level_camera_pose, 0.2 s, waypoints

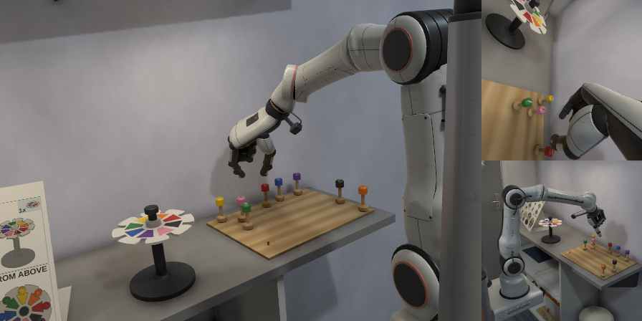R 3 323 1084, 2 91 42, -100 -1 6, 23, tips 21 36 176, 22 98 178, 9 62 105, -14 57 94, -30 55 85. Base. Camera 469, -2 26 97, 100 10 0
R501581521502591542400499506023t500500500i500500500m500500500r500500500l500500500 B500500500

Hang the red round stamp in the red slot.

R511587535494587549401500486023t500499500i500499500l501500500
